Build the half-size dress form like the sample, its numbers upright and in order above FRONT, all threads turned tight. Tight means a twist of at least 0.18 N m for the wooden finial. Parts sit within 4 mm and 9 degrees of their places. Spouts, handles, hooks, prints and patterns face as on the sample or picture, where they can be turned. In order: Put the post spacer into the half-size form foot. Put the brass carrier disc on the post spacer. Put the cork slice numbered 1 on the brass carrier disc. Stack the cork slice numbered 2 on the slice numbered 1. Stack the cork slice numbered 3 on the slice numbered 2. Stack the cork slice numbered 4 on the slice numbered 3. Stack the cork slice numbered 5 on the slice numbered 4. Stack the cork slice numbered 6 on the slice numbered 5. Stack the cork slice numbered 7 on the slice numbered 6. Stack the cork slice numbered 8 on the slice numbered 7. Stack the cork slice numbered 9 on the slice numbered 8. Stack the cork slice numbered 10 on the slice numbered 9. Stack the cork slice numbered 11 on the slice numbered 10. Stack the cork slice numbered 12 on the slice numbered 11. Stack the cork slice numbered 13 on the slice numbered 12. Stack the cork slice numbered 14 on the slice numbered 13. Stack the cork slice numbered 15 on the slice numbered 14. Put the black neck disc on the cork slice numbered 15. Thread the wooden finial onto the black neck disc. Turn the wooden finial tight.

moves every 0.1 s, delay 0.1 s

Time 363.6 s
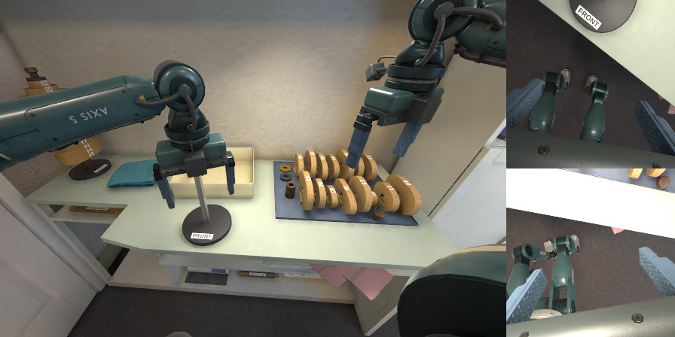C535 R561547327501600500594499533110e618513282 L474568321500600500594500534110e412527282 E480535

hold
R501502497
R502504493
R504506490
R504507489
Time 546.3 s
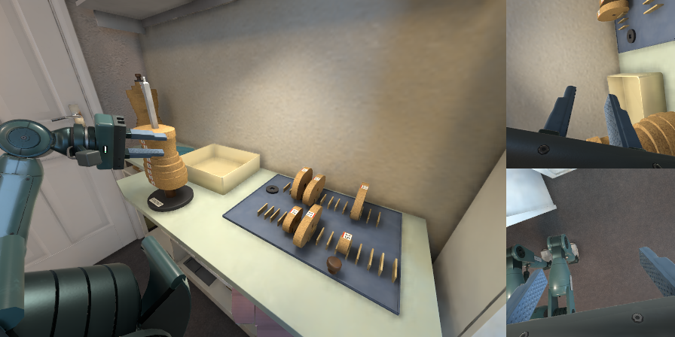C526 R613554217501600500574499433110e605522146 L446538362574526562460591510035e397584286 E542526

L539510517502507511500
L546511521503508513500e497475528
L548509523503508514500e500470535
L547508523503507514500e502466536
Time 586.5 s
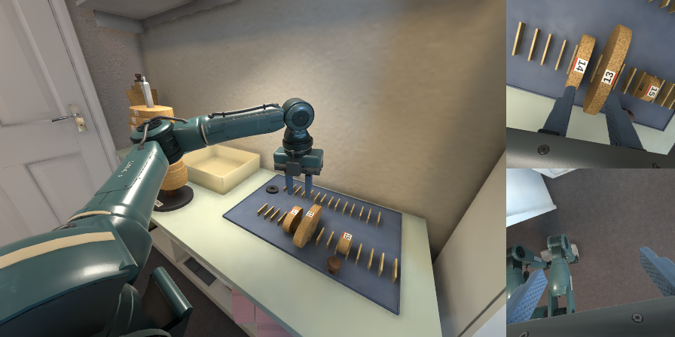C526 R613554217501600500574499433110e605522146 L534573356513599506587491451036e454531345 E542526

L516514500497508508500
L509508500498505505500
L503503500
hold
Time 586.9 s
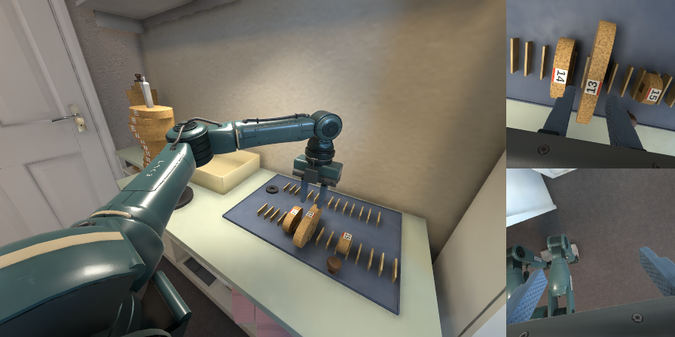C526 R613554217501600500574499433110e605522146 L542580356500600499580500440036e469532345 E542526

L500500500501500500500
hold
L500501500
L500506500
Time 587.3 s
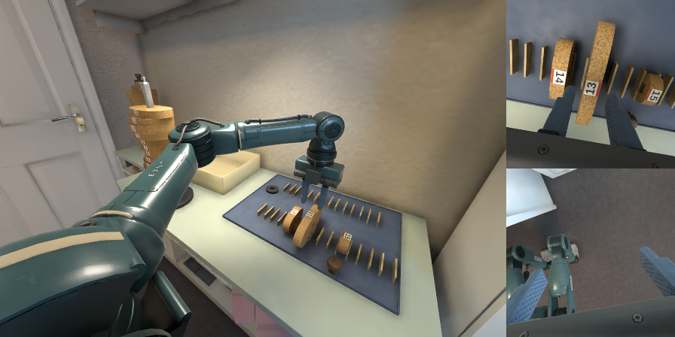C526 R613554217501600500574499433110e605522146 L542580356500600500580500440036e469532345 E542526

L500513499e498501500
L500520499
L500524499
L500522500
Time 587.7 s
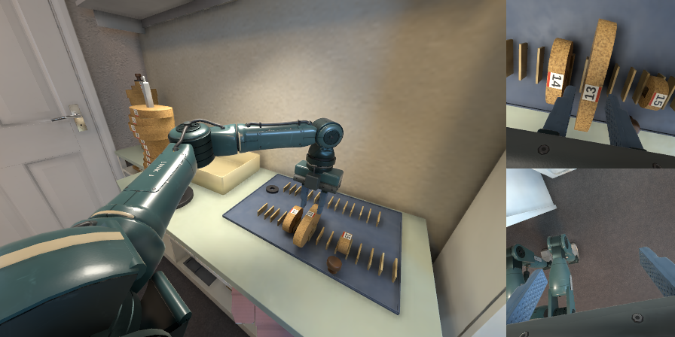C526 R613554217501600500574499433110e605522146 L542586356500600500580500440036e468535346 E542526

L500516500
L500508500
L500503500
hold
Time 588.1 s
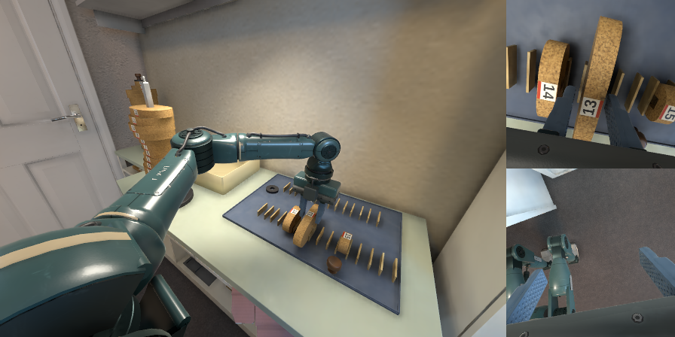C526 R613554217501600500574499433110e605522146 L542592356500600500580500440036e468537346 E542526

hold
L500500500500500500480
hold
hold
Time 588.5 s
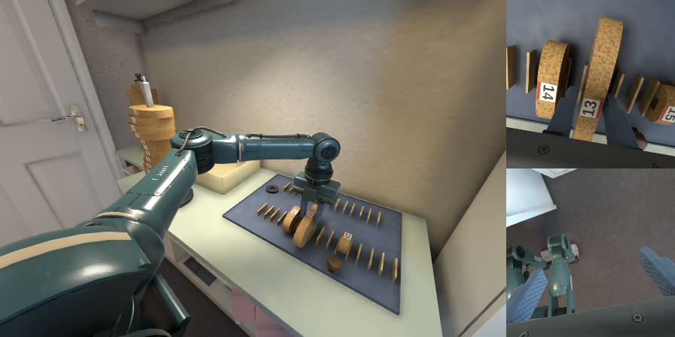C526 R613554217501600500574499433110e605522146 L542592356500600500580500440022e468537346 E542526

hold
L499499500
L500493500
L499484501
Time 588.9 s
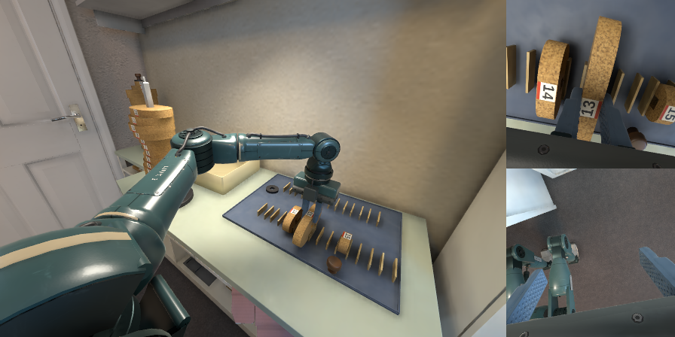C526 R613554217501600500574499433110e605522146 L542591356500600500580500440021e468536346 E542526

L497471503501502500500
L493461507503503500500
L486456513506507501500
L480456519509510501500e484478496
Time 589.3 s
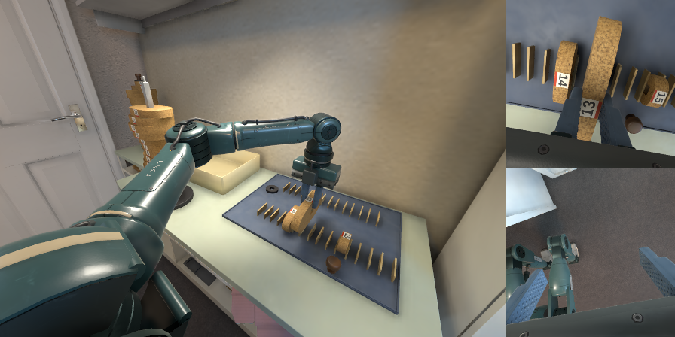C526 R613554217501600500574499433110e605522146 L539576359500600505577503436021e466530345 E542526

L476457522511512501500
L473459522512512501500
L473461522513512500500
L472462522513513500500
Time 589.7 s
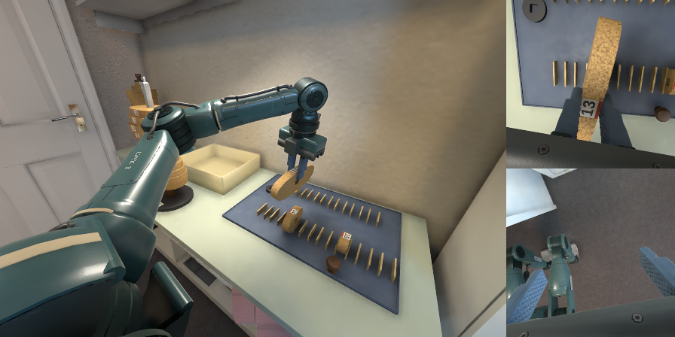C526 R613554217501600500574499433110e605522146 L528558369502597523564516425021e456524343 E542526

L471462521514513500500
L472463520514512500500
L471463519514511500500
L470464518514511500500e472496491
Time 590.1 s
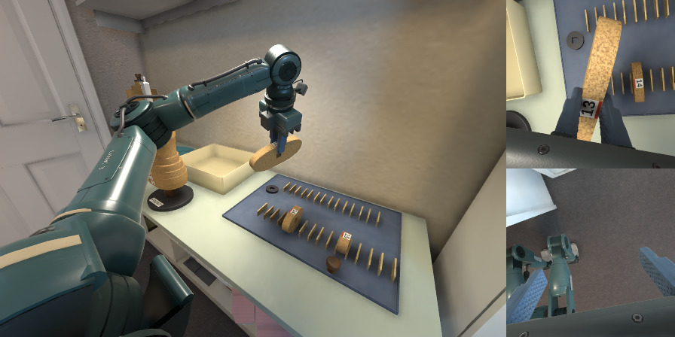C526 R613554217501600500574499433110e605522146 L515541378508590542549533420021e444522341 E542526

L470465517514511500500
L469465516514511500500
L469465515515511500500
L467466514515510500500
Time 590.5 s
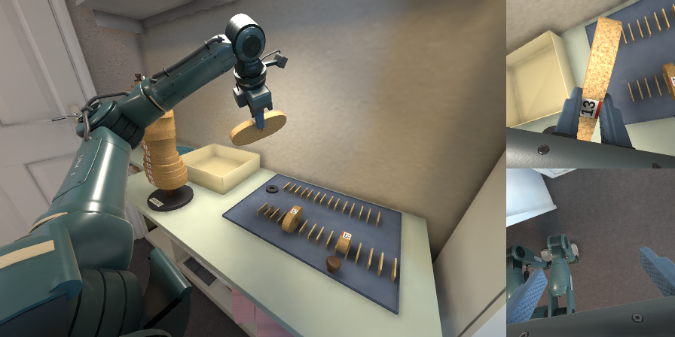C526 R613554217501600500574499433110e605522146 L501525385517579559536551422021e431523337 E542526

L466467513515510500500
L466467512515510500500
L465468511515510500500
L463469510516510500500
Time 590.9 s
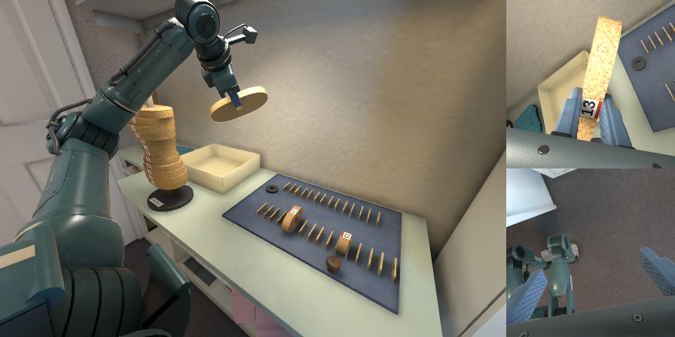C526 R613554217501600500574499433110e605522146 L486511390526564572524568431021e420528332 E542526

L461470510516510500500
L460472509516509500500
L458474508516509501500
L456477507516509501500
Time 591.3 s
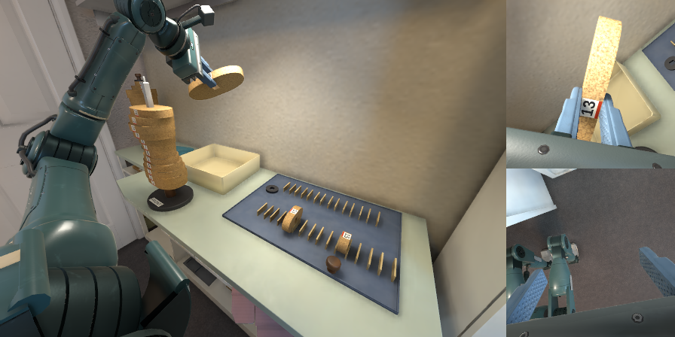C526 R613554217501600500574499433110e605522146 L470500393536548580516581444021e413533328 E542526

L454479506516508501500
L452483505517508501500
L451487505517508501500
L450491505516508502500
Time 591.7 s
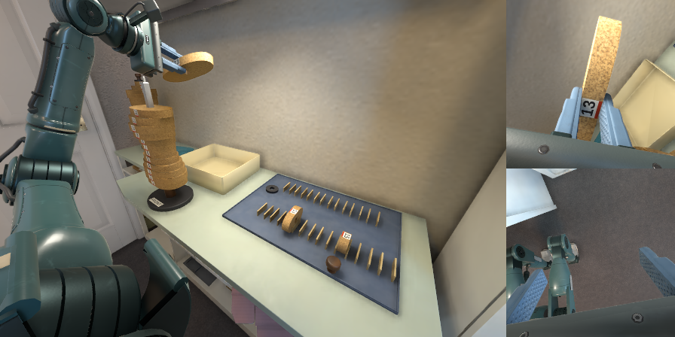C526 R613554217501600500574499433110e605522146 L446491396547525585508594467021e404544321 E542526

L450497504515507502500
L450502504515506502500e494520491
L453506504515506502500
L460508504514506502500
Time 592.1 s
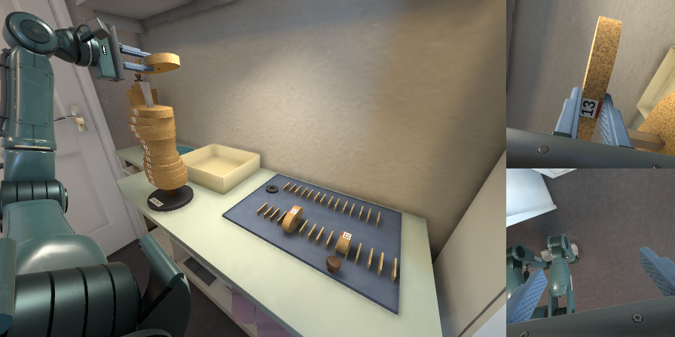C526 R613554217501600500574499433110e605522146 L424491398555508583503599489021e401553317 E542526

L473507503510504502500
L487503501507502502500
L496501500
hold
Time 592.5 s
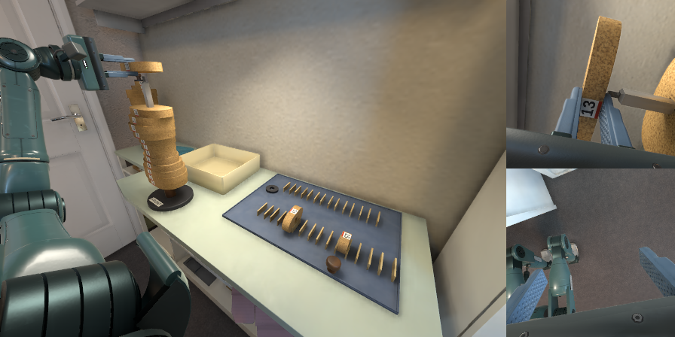C526 R613554217501600500574499433110e605522146 L416493399558500581500600500021e400555315 E542526

hold
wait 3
L502500500500501500500
hold
hold
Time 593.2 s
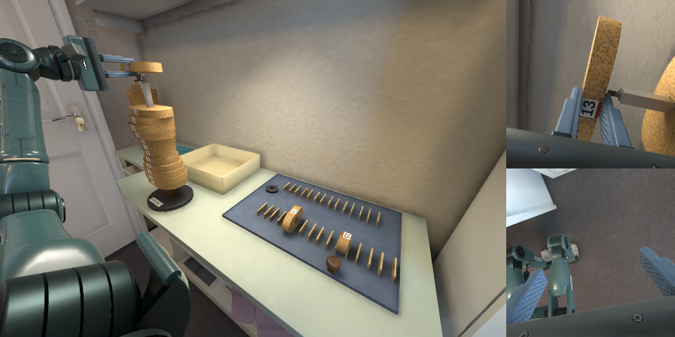C526 R613554217501600500574499433110e605522146 L417493399559500581500600500021e400555315 E542526

hold
L502504499
L504508499500501500500
L503512500
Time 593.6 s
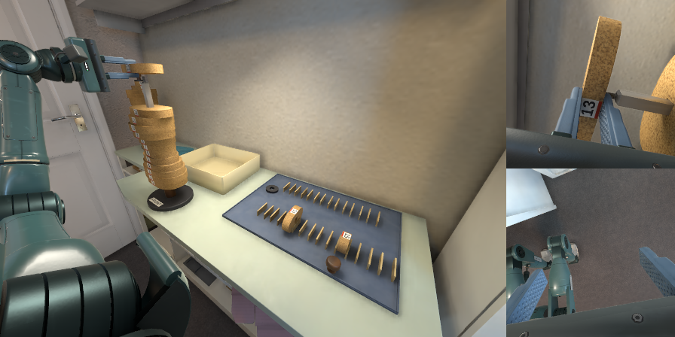C526 R613554217501600500574499433110e605522146 L417495398559500581500600500021e400556315 E542526

L501514500
L500516500
L499517500
L500523500e500517493
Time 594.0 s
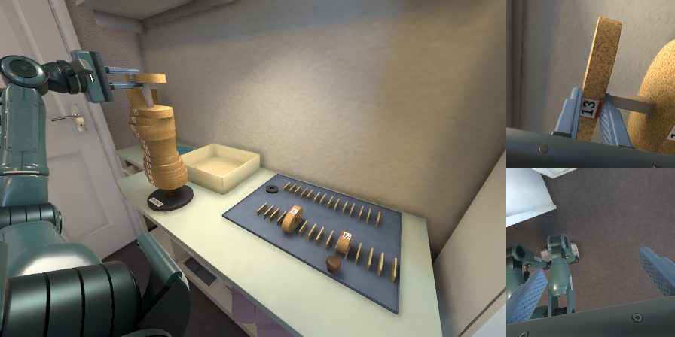C526 R613554217501600500574499433110e605522146 L418501398559500580500600500021e399560312 E542526

L500528501
L500524500
L501518500500501500500
L501509500
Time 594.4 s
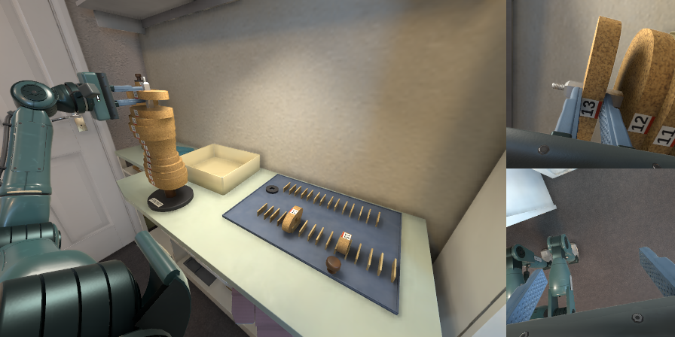C526 R613554217501600500574499433110e605523146 L418512398559500580500600500021e399568308 E542526

hold
hold
L500500501500500500510
L500500501500500500505
hold
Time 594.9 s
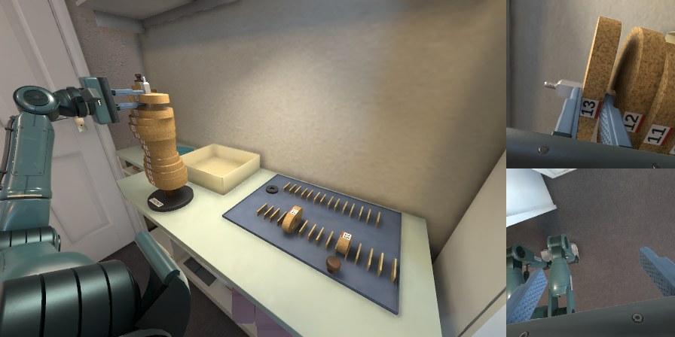C526 R613554217501600500574499433110e605523146 L418513398560500580500600500027e398570307 E542526

hold
L500500499
L496500495
L492500489
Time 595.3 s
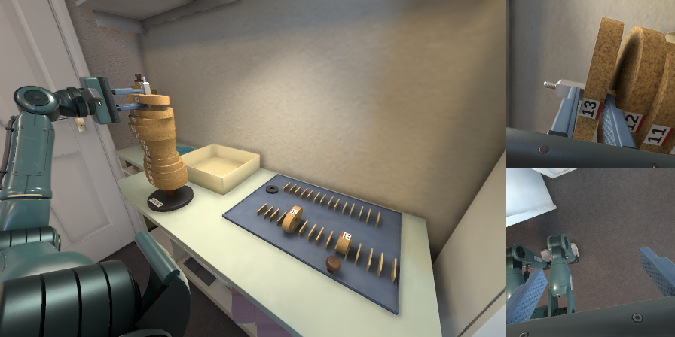C526 R613554217501600500574499433110e605522146 L418513398560500580500600500026e398570307 E542526

L487500482
L485501477
L486506470497498499500
L492512465493496499500e498516483
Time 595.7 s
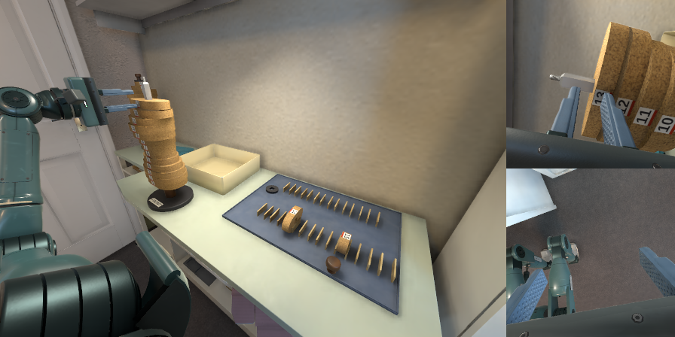C526 R613554217501600500574499433110e605522146 L413514391560500580500600500026e398572304 E542526

L504518467488494498500e498517480
L517522472485492497500e498515478
L525524478484492497500
L528523482483492497510
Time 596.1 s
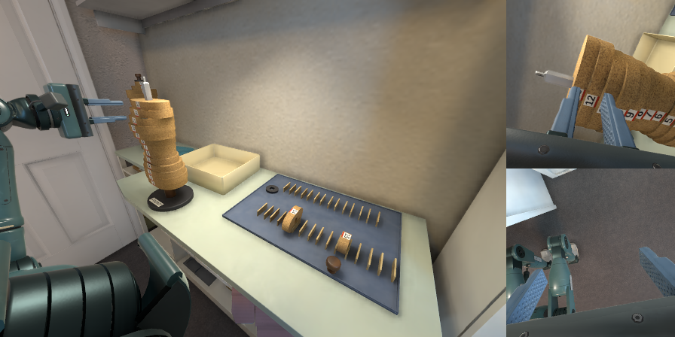C526 R613554217501600500574499433110e605522146 L414521377552511585504599484026e397579295 E542526

L531522485483491498500
L533521487483491498500e495495494
L534521489483491498500e495491500
L535520491484491498500e495485505
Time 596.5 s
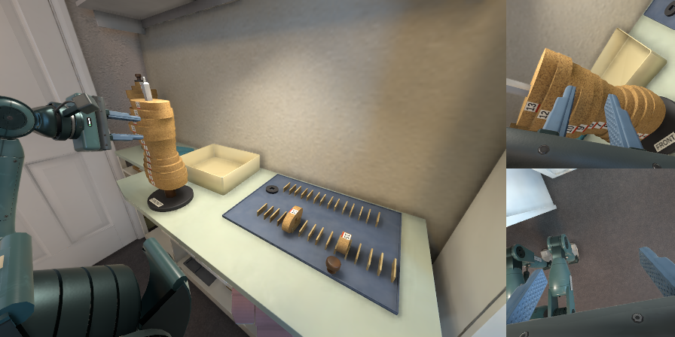C526 R613554217501600500574499433110e605522146 L428530370541531586512592462036e395579289 E542526

L537519492484491498500e495479511
L538518493484491499500e496475518
L539518494483490499500e499470526
L540517495483490499500
